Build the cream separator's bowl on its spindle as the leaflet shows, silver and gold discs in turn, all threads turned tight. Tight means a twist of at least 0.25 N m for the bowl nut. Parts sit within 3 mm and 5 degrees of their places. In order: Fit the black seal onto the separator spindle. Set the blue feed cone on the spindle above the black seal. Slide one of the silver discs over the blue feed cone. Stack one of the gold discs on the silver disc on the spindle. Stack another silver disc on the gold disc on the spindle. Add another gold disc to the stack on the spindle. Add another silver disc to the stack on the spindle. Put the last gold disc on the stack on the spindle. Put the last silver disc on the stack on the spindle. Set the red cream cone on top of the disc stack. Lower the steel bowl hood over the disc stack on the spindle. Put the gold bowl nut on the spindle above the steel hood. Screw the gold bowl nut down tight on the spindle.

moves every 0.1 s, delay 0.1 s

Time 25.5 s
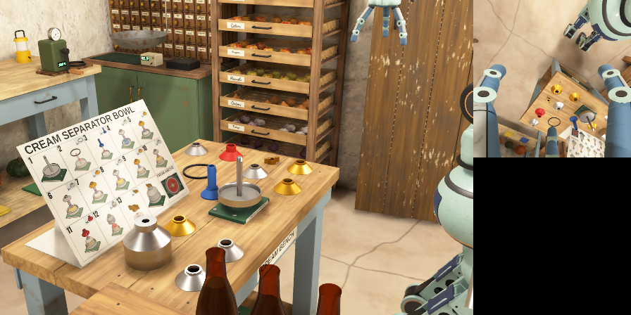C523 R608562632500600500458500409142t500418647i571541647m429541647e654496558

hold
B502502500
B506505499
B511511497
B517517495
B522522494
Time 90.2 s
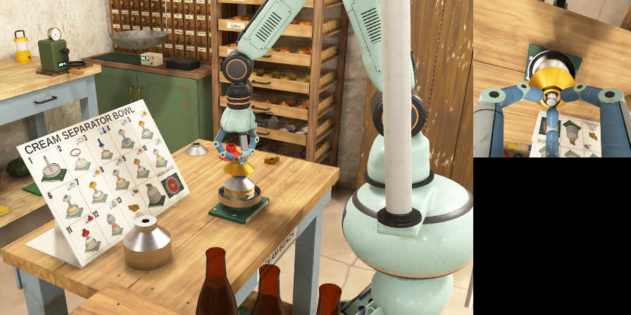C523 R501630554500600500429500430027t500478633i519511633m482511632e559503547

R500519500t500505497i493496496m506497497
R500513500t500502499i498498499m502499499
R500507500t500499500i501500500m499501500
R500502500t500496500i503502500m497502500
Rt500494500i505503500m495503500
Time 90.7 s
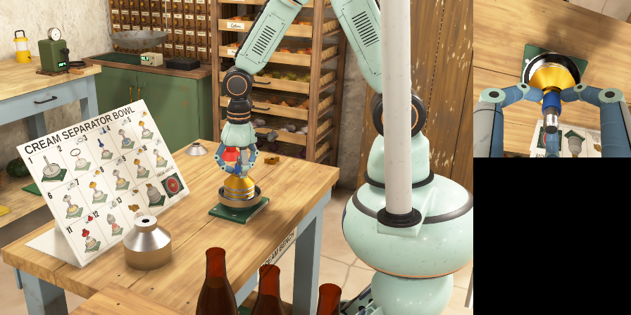C523 R501639554500600500429500430027t500477632i519511633m482511632e553506548

Rt500494500i506504500m494503500
Rt500497500i504502500
hold
R500496500
R500487500
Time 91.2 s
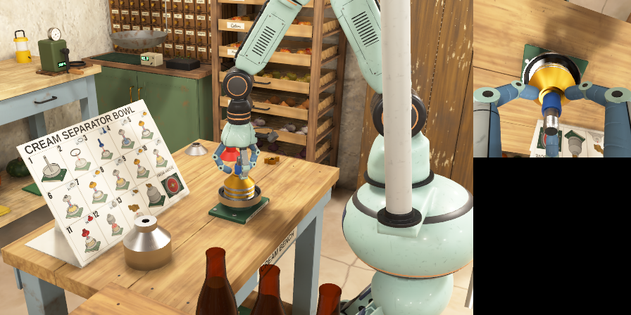C523 R501639554500600500429500430041t500471632i525514633m476514632e552506548

R500476500
R500467502
R497468507501500501500
R494478517
R490492528
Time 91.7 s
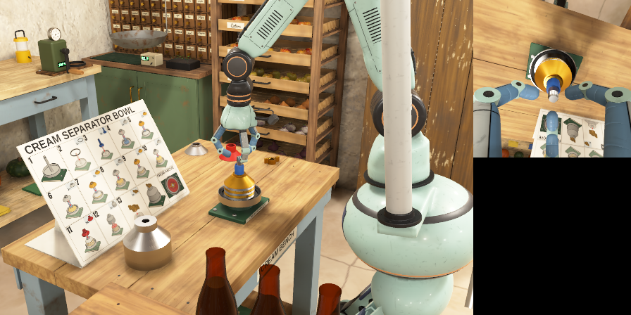C523 R501626555499600501429500430041t500471633i525514633m476514632e562502546

R486503539
R483510545
R483512547501500501500
R484512548
R484512547
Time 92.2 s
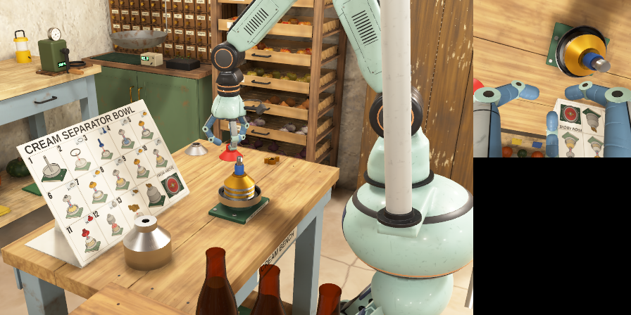C523 R493627576499600501429500430041t500471633i525514633m476514632e555506554

R483513548
R482513548502500501500
R483512549
R483512549
R483512547501500501500
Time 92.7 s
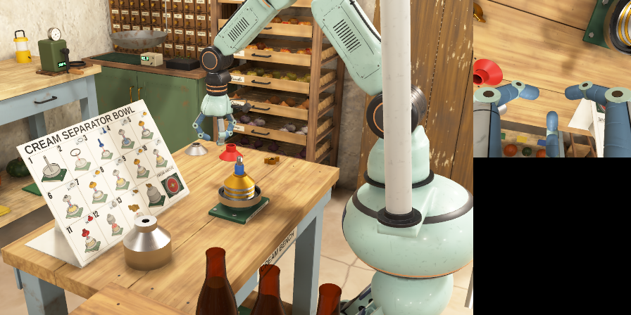C523 R484633602498600502429500429041t500471633i525514633m476514632e544517566

R483512548
R483512548502500501500
R483512548
R483512547501500501500
R482513548
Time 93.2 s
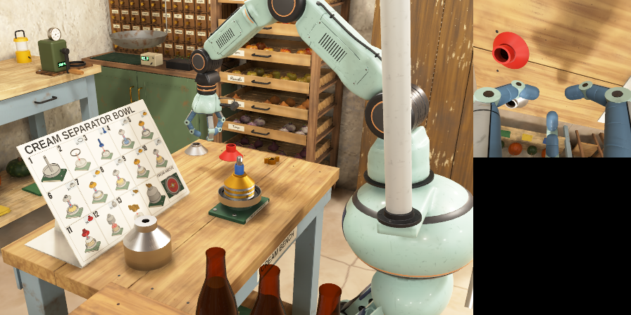C523 R475640628497600503429500429041t500471633i525514633m476514632e535532581

R483512548501500501500
R483512546
R485511541502500502500
R488508532
R492504521
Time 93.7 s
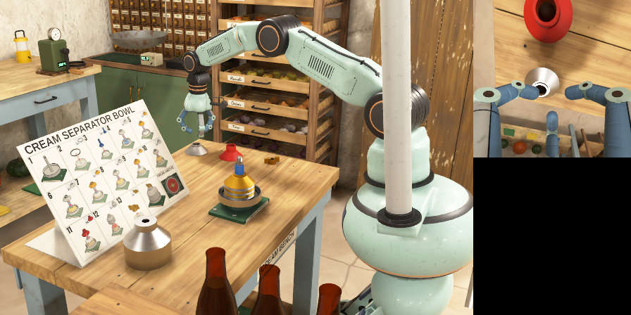C523 R466646653496600503429500429041t500471633i525514633m476514632e529557595

hold
R499501502
hold
R500500500
R500503500
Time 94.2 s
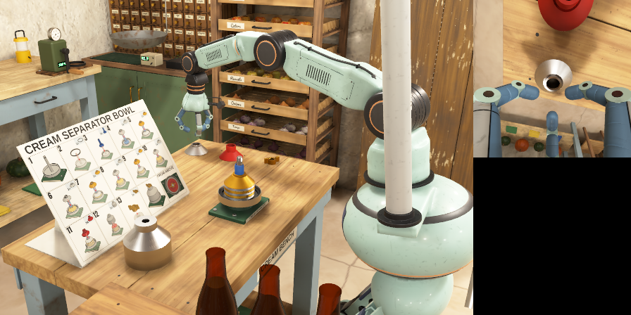C523 R464647658495600504429500429041t500471633i525514633m476514632e528565598

R500510499
R500518499
R499523499
R499523499t500506500i496497500m504498500
R500518500
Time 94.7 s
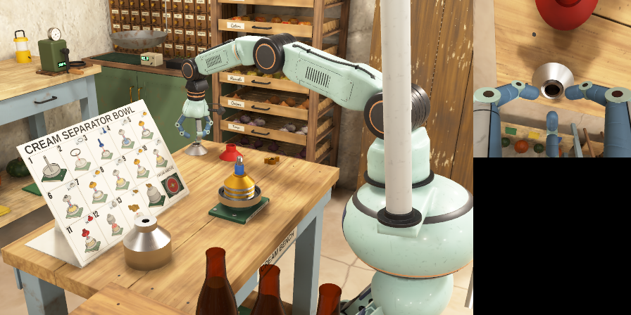C523 R464654658495600504429500429041t500471633i525514633m476514632e528568598

R500512500i495497500m504498500
Rt500503500i495498500m504497500
Rt500498500i499500500m504497500
Ri498499499m501499499
Rt500501498i495497497m504498497
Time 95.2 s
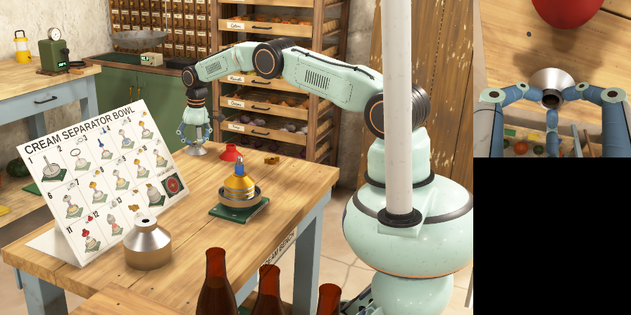C523 R464659658495600504429500429031t500476632i521512633m480512633e527571598

R500501500
R500497501i495498498
R501490498i496499499m503498499
R503482493t500503500i497499499
R506477483t500504500i496498499m503497499
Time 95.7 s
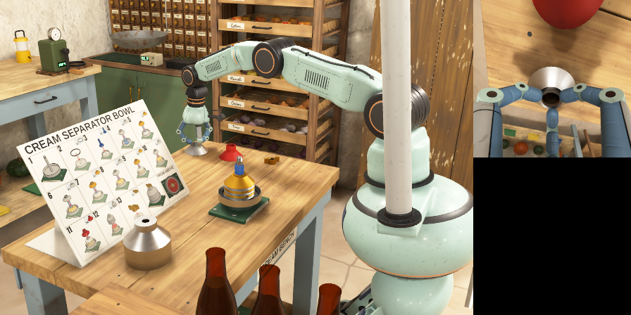C523 R464658658495600504429500429028t500476631i518510631m482511631e527569598

R511478468t500504499i495497498m505497498
R515479457t500505498i494496497m506496497
R517479452t500506497i494495496m507495496
R518479451499500499500t500507497i493495496m508495496
R518479451i492494495m508495495
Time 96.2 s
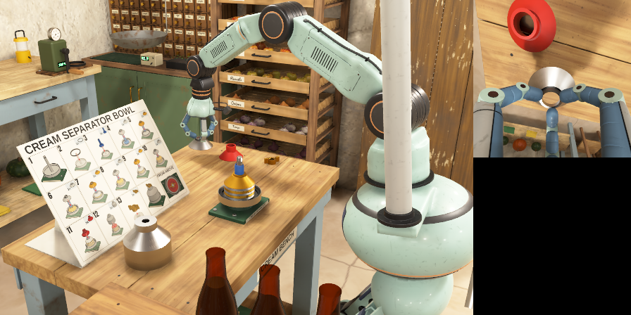C523 R470646640495600505429500429027t500477633i518510631m482511632e532542587

R518479451t500508496m509494495
R518479450t500509495i491493494m510494494
R518479450i490493494m510493494
R517480451t500510494i489492493m511493493
R517480452
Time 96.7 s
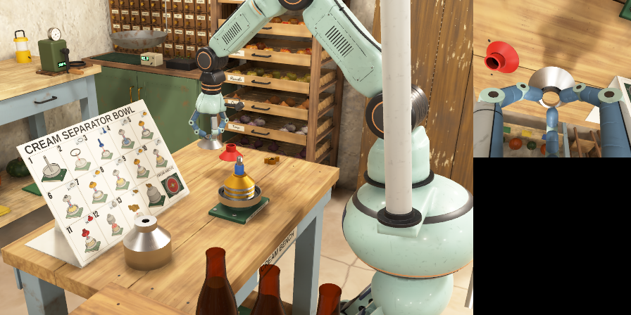C523 R480635613495600505429500429027t500477633i518510632m482511632e541521571

R518479451
R517479452
R517479450
R517480451
R517481451i489491492m511492493
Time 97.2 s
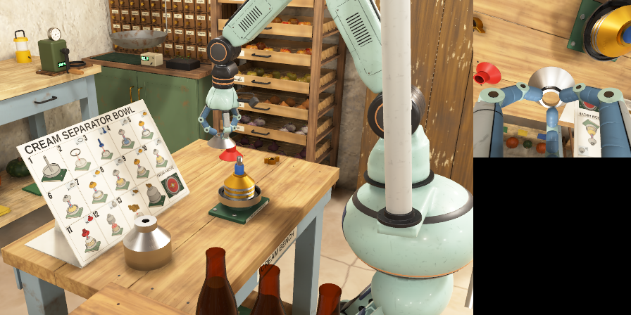C523 R489623586495600505429500429027t500477633i518510632m482511632e555507556

R518485450
R517491450499500499500
R516495454
R512499464
R507501477
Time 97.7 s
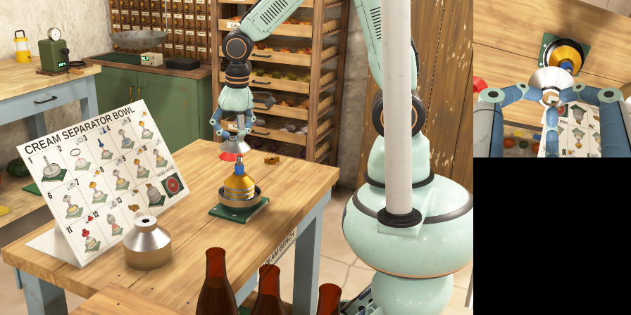C523 R499617560496600505429500429027t500476633i518509632m482510633e569500545

R503501490i491492493m509493494
Rt500509495i492492494m508494495
R500500500t500508495i493493494m506494495
R499500500499500500500m506494496
hold
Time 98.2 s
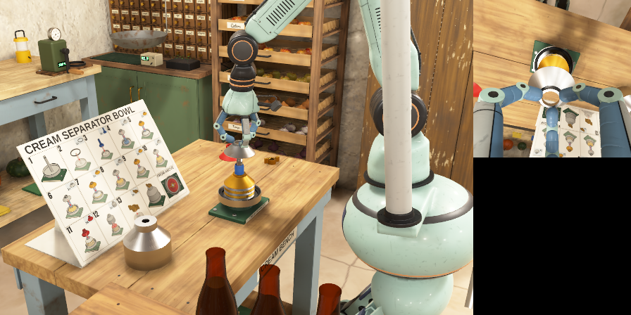C523 R501617554496600504429500430027t500476633i518509632m482510633e570499544

R500500500
R500503500
R500510499500500499500
R499518499
R499525499500500499500
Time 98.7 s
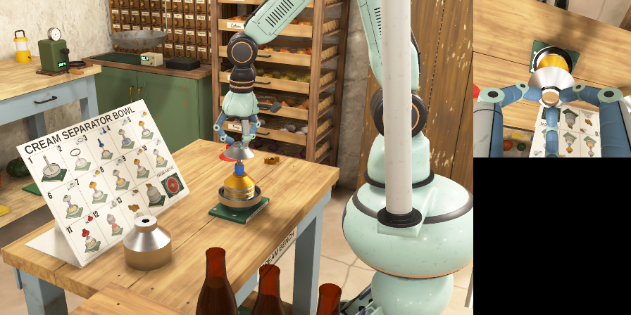C523 R501619554497600503429500430027t500476633i518509632m482510633e569499545

R500528499
R500526500
R500523500
R500520500
R500515500t500505497i496496497m503497498
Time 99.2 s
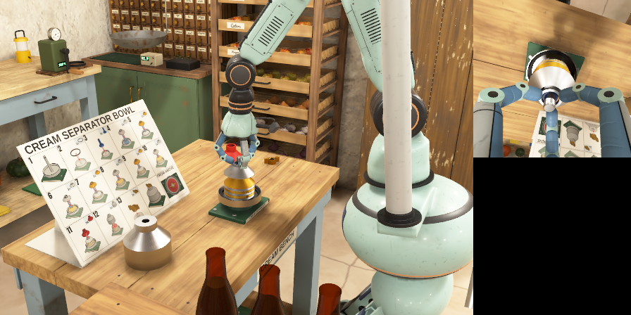C523 R501633554498600503429501430027t500476633i518509632m482510633e558503546

R500509500t500501500i499500500m501500500
R500504500t500498500i501502500m499501499
Rt500495500i503503500m497502499
R500501500t500493501i506505501m494504500
Rt500496500
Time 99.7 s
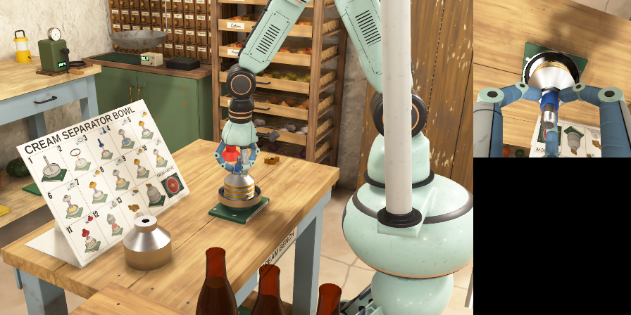C523 R501637554497600503429501430030t500475633i519509631m480511632e555505547

Ri504503501
R500496500i503503501m498502500
R500486500
R500476501
R500469504500500499500
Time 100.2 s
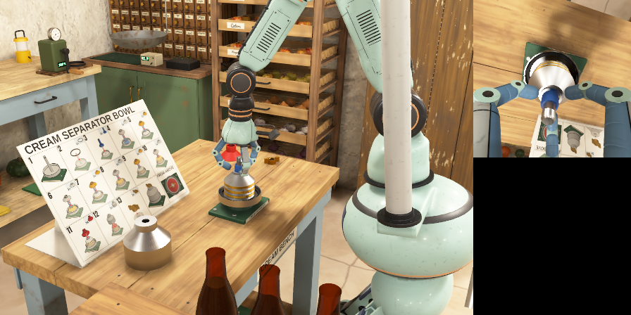C523 R501635554497600503429500430042t500470633i525514633m475515633e557504546

R500471512
R499485523
R497498534
R496508543
R496513550500500500500
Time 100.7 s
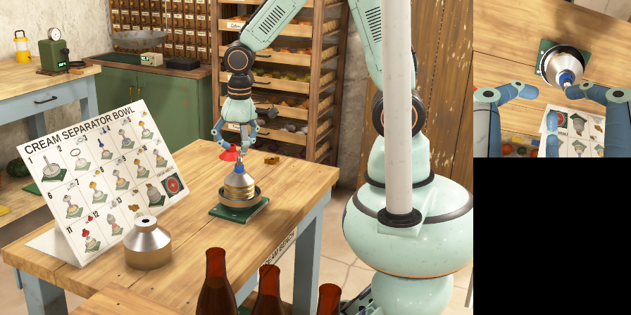C523 R500624563498600503429501430043t500470633i525515633m475515633e563502548

R497515552499500500500
R497515551
R497515551500500499500
R497515552
R497514551
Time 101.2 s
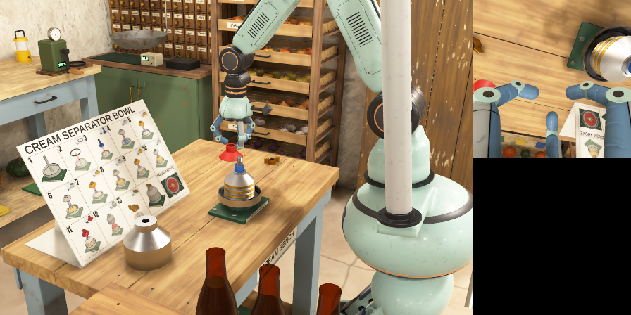C523 R498632590499600501429500429043t500470633i525515633m475515633e553508560

R497514551
R497515550
R497515551500500500500
R497515552
R497514550
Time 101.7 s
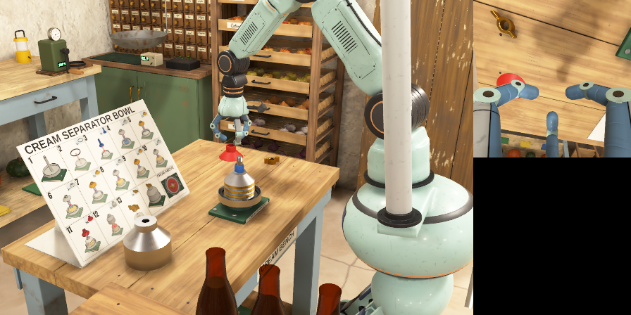C523 R497640618499600500429500429043t500470633i525515633m475515633e546519575

R497514550
R497512544500500499500
R497510535
R498506522
R500503510
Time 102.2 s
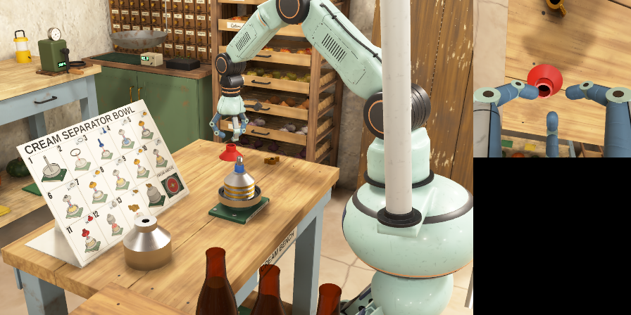C523 R495646643501600499429500429043t500470633i525515633m475515633e542534590

hold
hold
R498506499
R497514499
R498520500
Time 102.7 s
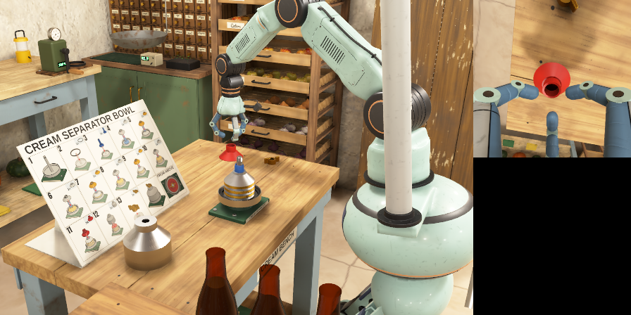C523 R495648645500600500429500429043t500470633i525515633m475515633e541536592

R499522500t500507500i495497500m504497500
R499519500501500501500
R500515500m504497500
R500507500t500503500i495497500m505497500
Rt500502500i495497500m505497500
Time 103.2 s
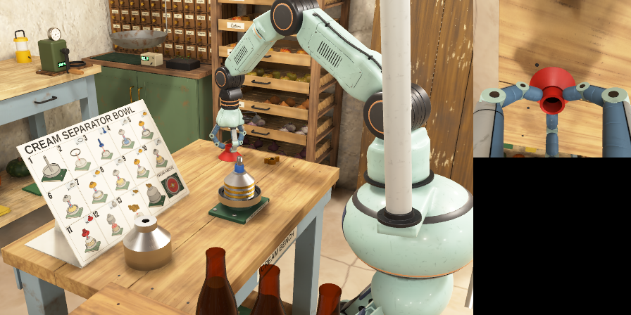C523 R494658645500600501429500429033t500477633i521512633m478513633e539541594

Rt500498499i499500499m501500499
Rt500502497i495497496m505497496
Rt500506495i490495493m510495493
Rt500509495i488493492m513493492
Rm512494493
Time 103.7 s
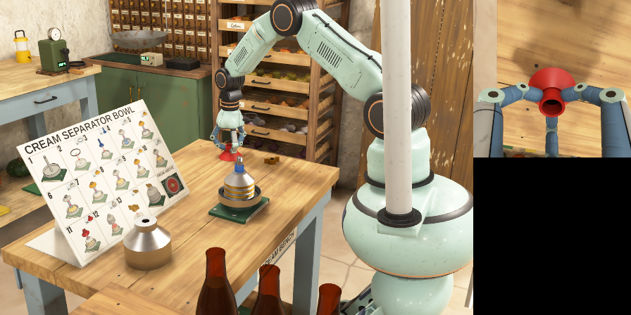C523 R494659645500600501429500429029t500477631i519510632m480511632e539541594

Rt500507497
R500498500m511494494
R500490499
R501480496
R501473485
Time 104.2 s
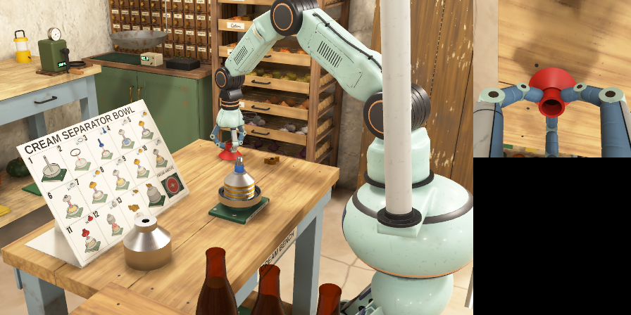C523 R494657645500600501429500429028t500478632i519510631m481511631e539540593

R502471472
R503473461
R504476453
R504477449
R503478448
